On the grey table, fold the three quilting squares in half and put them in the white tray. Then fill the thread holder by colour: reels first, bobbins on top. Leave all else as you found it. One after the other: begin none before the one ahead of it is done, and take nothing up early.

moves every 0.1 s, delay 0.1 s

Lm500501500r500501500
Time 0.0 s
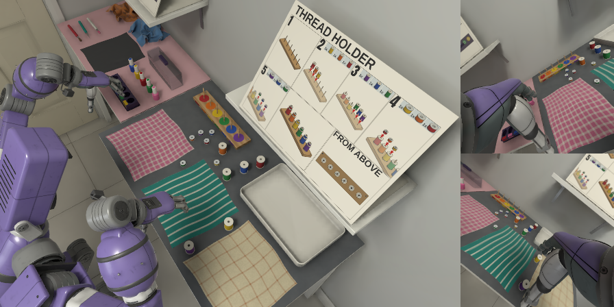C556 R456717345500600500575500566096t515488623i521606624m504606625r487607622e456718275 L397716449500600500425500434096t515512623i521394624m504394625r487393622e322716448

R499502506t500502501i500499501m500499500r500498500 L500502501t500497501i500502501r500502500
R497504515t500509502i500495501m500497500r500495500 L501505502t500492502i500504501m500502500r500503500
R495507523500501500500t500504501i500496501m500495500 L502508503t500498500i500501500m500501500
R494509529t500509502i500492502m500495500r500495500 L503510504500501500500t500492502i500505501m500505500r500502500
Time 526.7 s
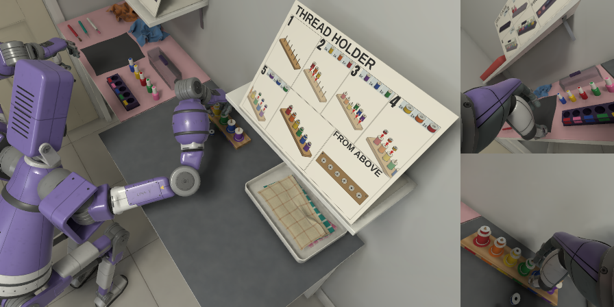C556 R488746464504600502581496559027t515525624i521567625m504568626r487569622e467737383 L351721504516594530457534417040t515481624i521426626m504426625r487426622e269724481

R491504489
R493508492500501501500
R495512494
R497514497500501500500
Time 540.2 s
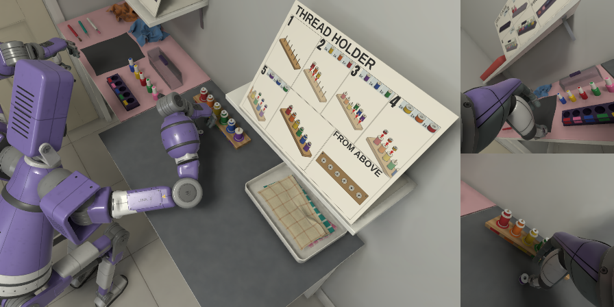C556 R473758458503600502582496557027t515526625i521568626m504567626r487568622e468742376 L351721504516594530457534417040t515481624i521426626m504426625r487426622e269724481

R496512500
R497509500
hold
R500502500
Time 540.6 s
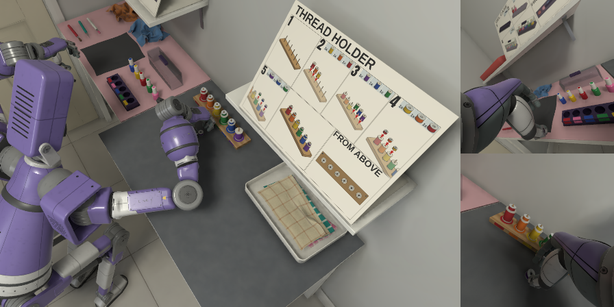C556 R472762458503600502582496557027t515526625i521568626m504567626r487568622e468745375 L351721504516594530457534417040t515481624i521426626m504426625r487426622e269724481

hold
hold
R500502500
R500503500
R500505500
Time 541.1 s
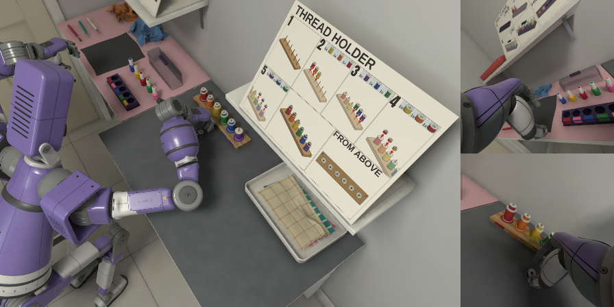C556 R472763458503600502582496557027t515526625i521568626m504567626r487568622e468745375 L351721504516594530457534417040t515481624i521426626m504426625r487426622e269723481

R500506500
R500507500
R500507500
R500507500
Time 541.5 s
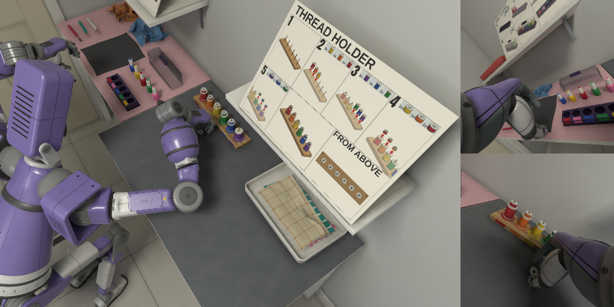C556 R472765458503600502582496557027t515526625i521568626m504567626r487568622e468746374 L351721504516594530457534417040t515481624i521426626m504426625r487426622e269724481

R500506500
R500504500
hold
R500501500
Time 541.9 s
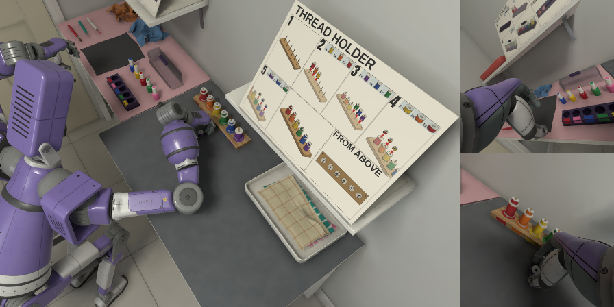C556 R472767458503600502582496557026t515526625i521568626m504567626r487568622e468747374 L351721504516594530457534417040t515481624i521426626m504426625r487426622e269724481

Rt500507500i500494500m500495500r500495500
hold
Rt500507500i500494500m500494500r500494500
Rt500507500i500494500m500494500r500494500
Rt500507499i500494500m500494500r500494500
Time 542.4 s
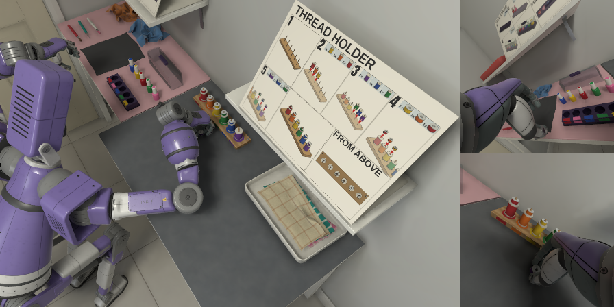C556 R472767458503600502582496557016t515530625i521561626m504562626r487562622e468747374 L351721504516594530457534417040t515481624i521426626m504426625r487426622e269724481

Rt500505498i500497499m500499499r500494500
R500502500t501509497i500497498m500499498r500494500
Rt501514496i499495498m500497498
Rt501516496i499493498
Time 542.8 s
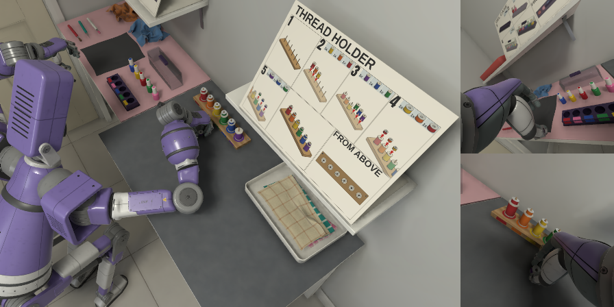C556 R472767458503600502582496557013t515532625i521559626m504561625r487555622e468747374 L351721504516594530457534417040t515481624i521426626m504426625r487426622e269724481

Rm500495499
Rt501513496i500492497m500495498
hold
hold
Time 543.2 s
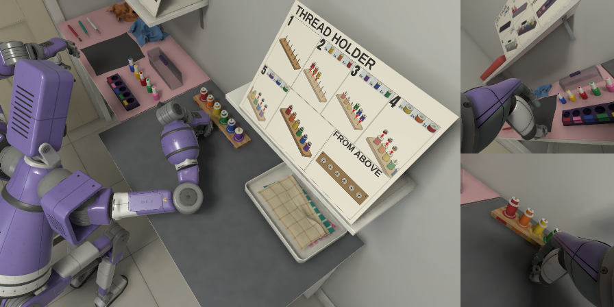C556 R472768458503600502582496557012t515533625i521559626m504561626r487553622e468747374 L351721504516594530457534417040t515481624i521426626m504426625r487426622e269724481

hold
R500500500
R500498500
R500495500
R501492500t501510497i499495498m500496498
R501489500
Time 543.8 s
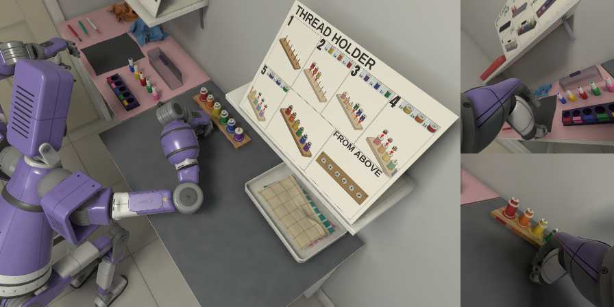C556 R472767458503600502582496557012t515533625i522559625m504561625r487553622e468747374 L351721504516594530457534417040t515481624i521426626m504426625r487426622e269724481

R502487499
R504483498500501500500m501496499
R507480497500503500500
R508479497500503500500
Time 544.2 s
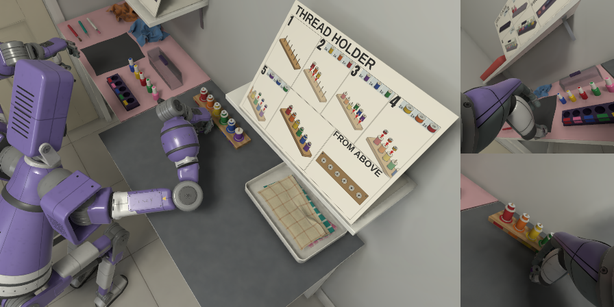C556 R473761457503600502582496557012t515533625i521560625m504561625r487553622e468744375 L351721504516594530457534417040t515481624i521426626m504426625r487426622e269724481

R510480496500503500500
R513482495500504500500
R517483494500505500500
R521484492500505500500
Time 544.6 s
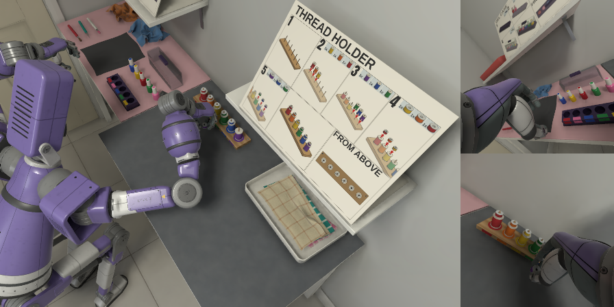C556 R477753456503600502585496552012t515533625i521560625m504561626r487553622e468740376 L351721504516594530457534417040t515481624i521426626m504426625r487426622e269723481

R525485491500506500500
R527488491500506499500
R525492493500506499500
R525496495500506500500
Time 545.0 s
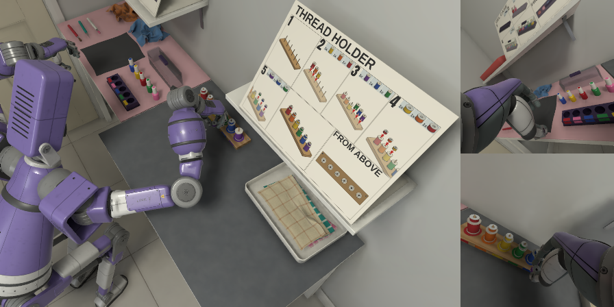C556 R487746452503600502589496545012t515533625i521560625m504561626r487553622e468737375 L351721504516594530457534417040t515481624i521426626m504426625r487426622e269724481

R526498497500506500500
R525499499500506499500
R524499499500506499500
R522500500500504500500
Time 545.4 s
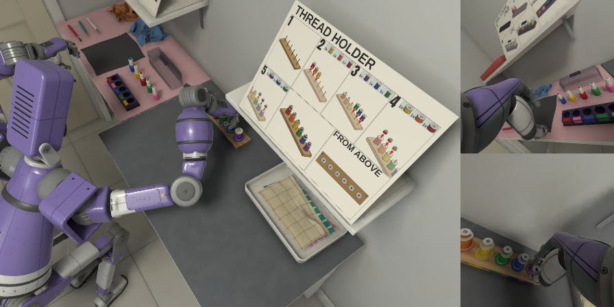C556 R498745451503600501593496537012t515533625i521560625m504561626r487553622e468736376 L351721504516594530457534417040t515481624i521426626m504426625r487426622e269724481

R519501501500503500500
R515501501
R511502501
R509503500
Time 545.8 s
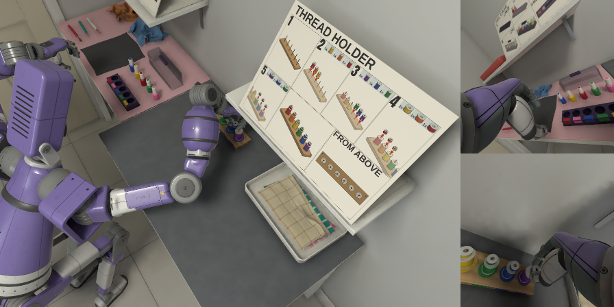C556 R506745451503600501595497532012t515533625i521560625m504561626r487553622e468735378 L351721504516594530457534417040t515481624i521426626m504426625r487426622e269724481

R506503500
R503502500
hold
R500500500
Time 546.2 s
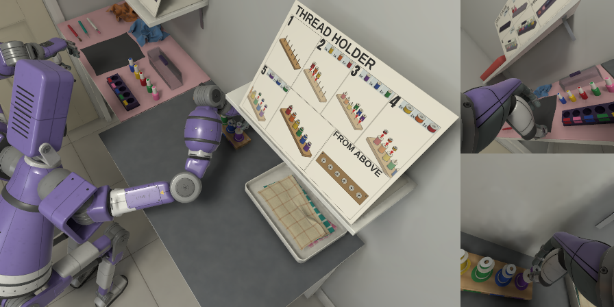C556 R509746451503600501595496532012t515533625i521560625m504561626r487553622e468735378 L351721504516594530457534417040t515481624i521426626m504426625r487426622e269724481

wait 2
R500500500
R500501500
R500502499
R500502499
R500502499
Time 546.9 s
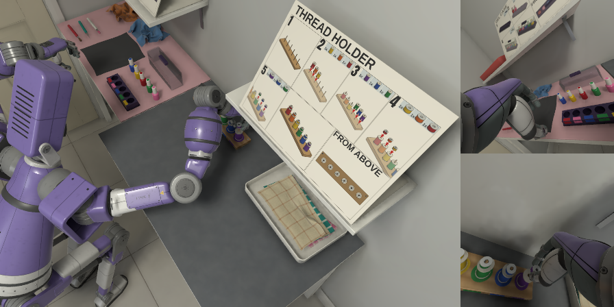C556 R509747451504600501595496532012t515533625i521560625m504561626r487553622e468736378 L351721504516594530457534417040t515481624i521426626m504426625r487426622e269724481

R500503500
R500504500
R500504500t500509498i500494499m500495498
R500503500
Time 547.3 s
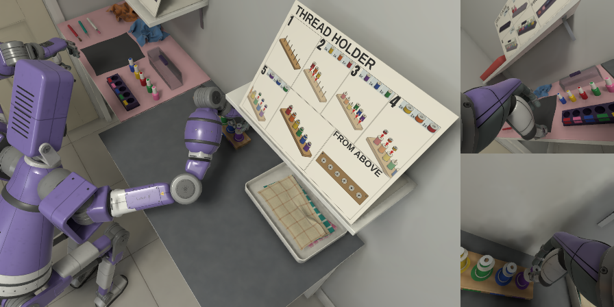C556 R509748451504600501595496532012t515533625i521560625m504561626r487553622e468736377 L351721504516594530457534417040t515481624i521426626m504426625r487426622e269724481

R500503500
R500504500
R500504500
R500503500
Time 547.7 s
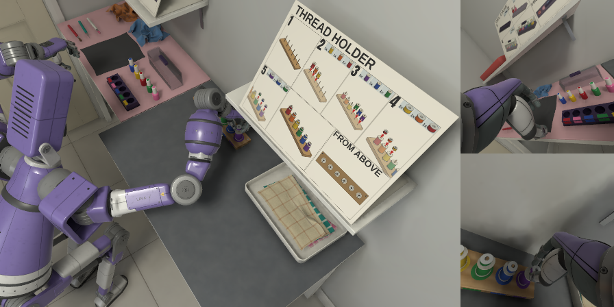C556 R509750451504600501595496532013t515532625i521559626m504560625r487553622e468737377 L351721504516594530457534417040t515481624i521426626m504426625r487426622e269724481

R500502500
hold
hold
hold
R500502500
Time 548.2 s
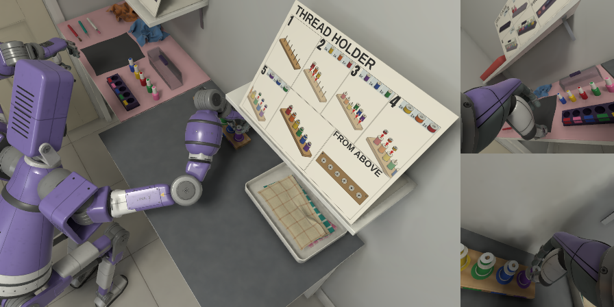C556 R509750451504600501595496532013t515532625i521559626m504560625r487553622e468737376 L351721504516594530457534417040t515481624i521426626m504426625r487426622e269724481

R500504500
R500505500
R500504500
R500503500
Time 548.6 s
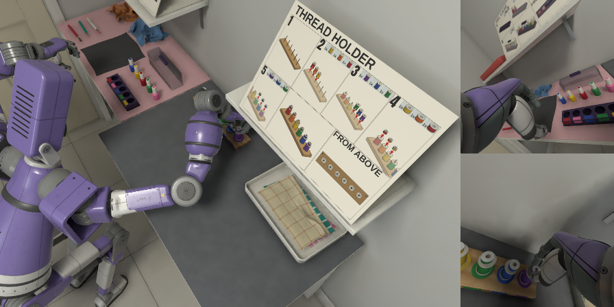C556 R509752451504600501595496532013t515532625i521559626m504560625r487553622e468738376 L351721504516594530457534417040t515481624i521426626m504426625r487426622e269724481

R500502500
hold
R500501500
hold
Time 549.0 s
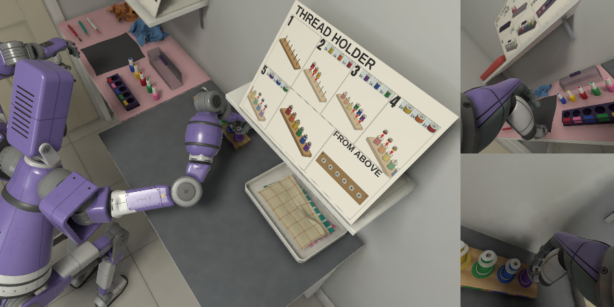C556 R509753451504600501595496532013t515532625i521559626m504560625r487553622e468738376 L351721504516594530457534417040t515481624i521426626m504426625r487426622e269724481

hold
hold
Rt501505499i500498499m500498499
Rt501500500i500499500m500499500
Rt500499500i500501500m500501500r500501500
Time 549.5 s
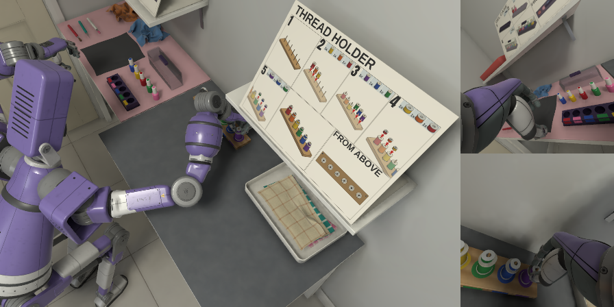C556 R509753451504600501595496532013t515532625i522559626m504561626r487553622e468739376 L351721504516594530457534417040t515481624i521426626m504426625r487426622e269724481

Rt500499500i500502500m500502500r500502500
Rt500498500i500502500m500503500r500503500
Rt500497500i500503500m500503500r500504500
Rt500494500i500507500m500507500r500508499
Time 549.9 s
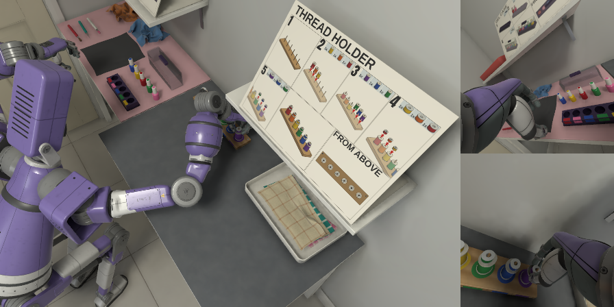C556 R509753451504600501595496532018t515529625i522561626m504563626r487556622e468739376 L351721504516594530457534417040t515481624i521426626m504426625r487426622e269724481

Rt500496499m500504499r501509499
Rt500498499m500502500r500510500
hold
hold
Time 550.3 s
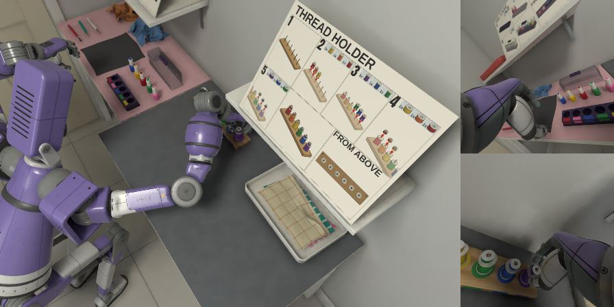C556 R509753451504600501595496532028t515525625i522568626m504568625r487567621e468739376 L351721504516594530457534417040t515481624i521426626m504426625r487426622e269724481

hold
R500499500
R500498500
R500496500
R500494500
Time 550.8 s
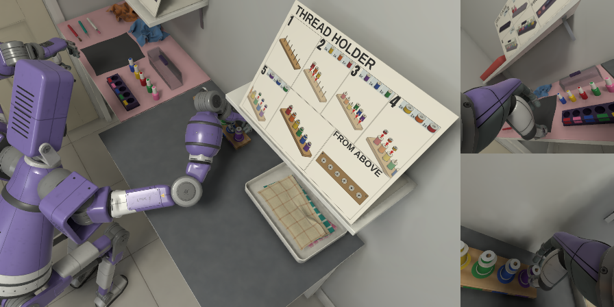C556 R509752451504600501595496532028t515525624i522568626m504568626r487569621e468738376 L351721504516594530457534417040t515481624i521426626m504426625r487426622e269724481

R500492500
R500490499
R500489499
R499489499
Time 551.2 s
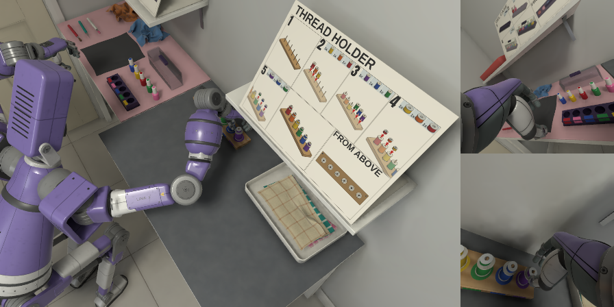C556 R509749450503600501595496532028t515525624i522568626m504568626r487569621e468737377 L351721504516594530457534417040t515481624i521426626m504426625r487426622e269724481

R499493499
R500497500
hold
hold
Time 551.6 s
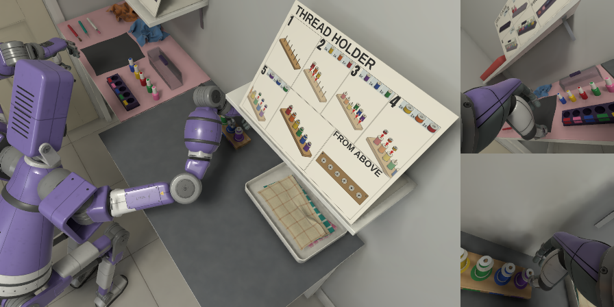C556 R509746450503600501595496532028t515525624i522568626m504568626r487569621e468735377 L351721504516594530457534417040t515481624i521426626m504426625r487426622e269724481

hold
R495499495t500497500i499503500m500503500r500503500 Lt500502500i500498500m500498500r500497500
R490499490t500498500i499502500m500502500r500502500 Li500497500m500497500
R486498486t500495500i500505500m500506500r500505500 Lt500504500i500496500m500496500r500496500
R484498484t500499500i500501500m500502500r500501500 Lt500502500i500498500m500498500r500498500
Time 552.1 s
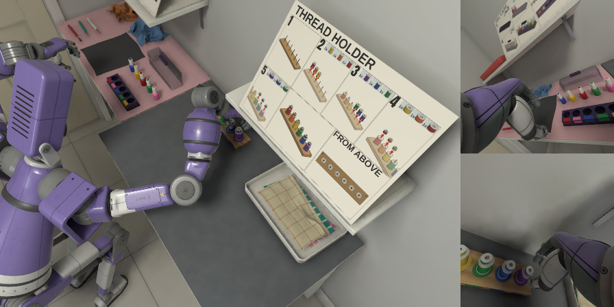C556 R507746448504600501594496533031t515524624i521570626m504570626r487571621e468736375 L351721504516594530457534417043t515482624i521424626m504424625r487423622e269724481

R483497483t500494500i500506499m500506499r500506500 Lt500505500i500496500m500496500r500496500
R483497482t500498500i500501499m500501499r500501500 Lt500502500i500498500m500498500r500498500
R484497483t500494500i500506500m500506500r500506500 Lt500505500i500495500m500495500r500495500
R485497484t500498500i500502500m500502500r500502500 Lt501502500i500498500m500498500r500498500
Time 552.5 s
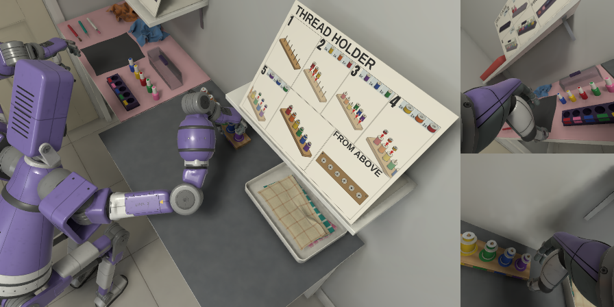C556 R500745441504600501595496532041t515519624i521575625m504575625r487575622e469736368 L351721504516594530457534417051t514486624i521420626m504420625r487420622e269724481

R485496483500499500500t501493500i500507500m500507500r500507500 Lt501505500i500495500m500495500r500495500
R485496482500499499500t501498500i500502500m500502500r500502500 Lt500502500i500498500m500498500r500498500
R485496481500499499500t500493500i500506500m500506500r500506500 Lt500505500i500495500m500495500r500495500
R485496481500498499500t500498500i500502500m500502500r500502500 Lt500502500i500498500m500498500r500498500
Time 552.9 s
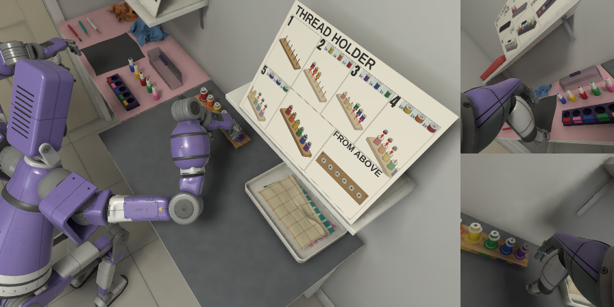C556 R493743434505600502594495533051t515514624i521580625m504580625r487581622e469737361 L351721504516594530457534417060t515490624i521416626m504416625r487415622e269724481

R485496481501498498500t500493500i500507500m500507500r500507500 Lt500506500i500495500m500495500r500495500
R485496481501499498500t500498500i500502500m500502500r500502500 Lt500503500i500498500m500498500r500498499
R485495481501498498500t500493500i500506500m500506500r500506500 Lt500506500i500495500m500495500r500495499
R485495481501498498500t500498500i500502500m500502500r501502500 Lt500502500i500498500m500498500r500498500
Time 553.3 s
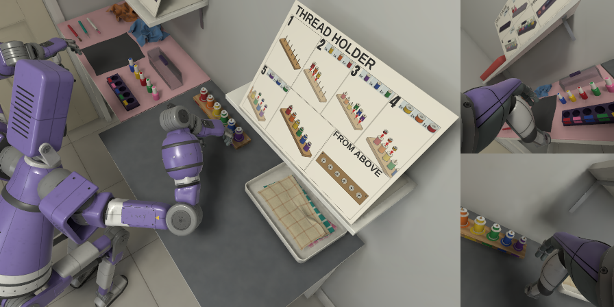C556 R487742426508600503593491535062t515509624i521585625m504586625r487586622e468737352 L351721504516594530457534417069t515495624i521411626m504411625r487411622e269724481

R486496481501498498500t500493500i500507500m500507500r501507500 Lt500505500i500495500m500495500r500495500
R486495481501498498500t500497500i500503500m500503500r500503500 Lt500503500i500497500m500497500r500497500
R486495481501498498500t500493500i500507500m500507500r500507500 Lt500505500i500495500m500495500r500495500
R487495482501498498500t500497500i500503500m500503500r500503500 Lt500502500i500497500m500497500r500497500
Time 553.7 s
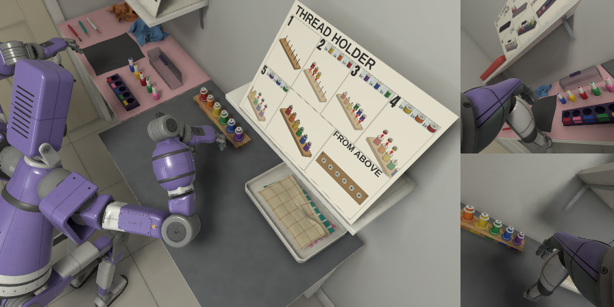C556 R481740418512599505592487538073t515503625i521591626m504591625r488592622e467736344 L351721504516594530457534417079t515500624i521406626m504406625r487406621e269724481

R489496483500498498500t500493500i500506500m500507500r500506500 Lt500505500i500495500m500495500r500495500
R489496485500498498500t500497500i500503500m500503500r500503500 Lt500503500i500498500m500497500r500497500
R490496486501498498500t500494500i500506500m500506500r500506500 Lt500505500i500496500m500495500r500495500
R491497487501498498500t500497500i500503500m500503500r500504500 Lm500497500r500497500
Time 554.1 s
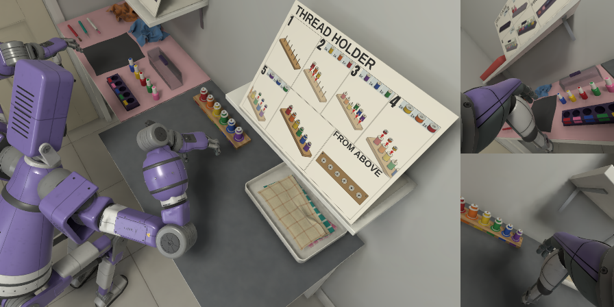C556 R476738410515599507590484540087t515496625i521598626m504598625r488598622e464735336 L351721504516594530457534417089t515505624i522401626m504401625r487401622e269724481

R492497488501498498500t500495499i500504499m500505500r500506500 Lt500504499i499496499m500495500r500496500
R493498490 Lm500497500
R495498492500499499500t500496499i500505499m500505500r500505500 Lt500504499i500496499m500496500r500496500
R497498495500499499500
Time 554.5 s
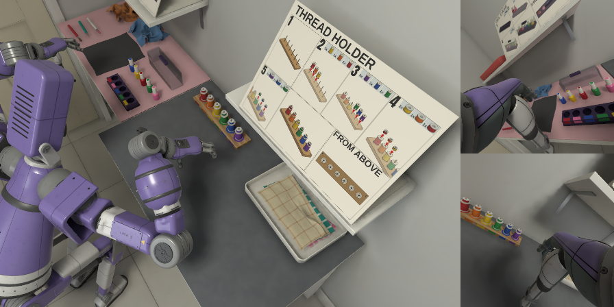C556 R472736405518598509589480542096t515491624i521603625m504603625r487604622e461735330 L351721504516594530457534417096t515510624i521398625m504396625r487396622e269724481

R498499497
hold
R500500500
hold
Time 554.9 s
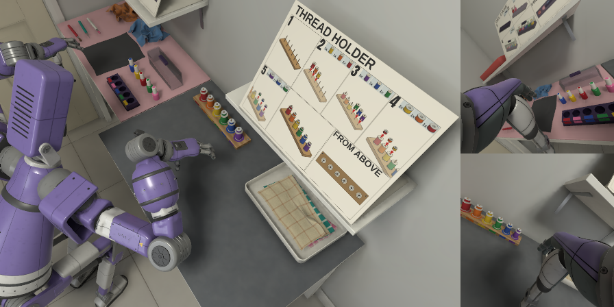C556 R471736404519598509588479543096t515488623i521606624m504606625r487607622e460734328 L351721504516594530457534417096t515513623i521394624m504394625r487393622e269724481

hold
hold
hold
hold
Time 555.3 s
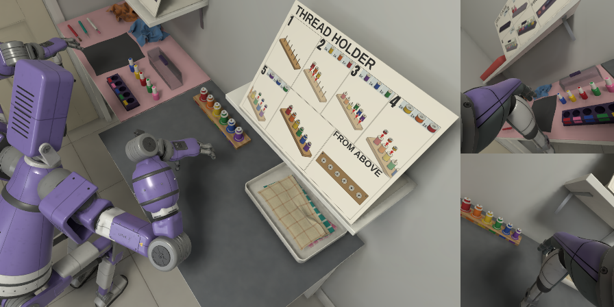C556 R472736404518598509588480543096t515488623i521606624m504606625r487607622e461734328 L351721504516594530457534417096t515513623i521394624m504394625r487393622e269724481

hold
hold
hold
hold
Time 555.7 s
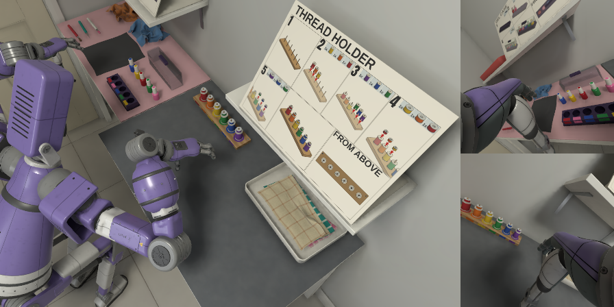C556 R472736404518598509588480543096t515488623i521606624m504606625r487607622e461734328 L351721504516594530457534417096t515513623i521394624m504394625r487393622e269724481

done
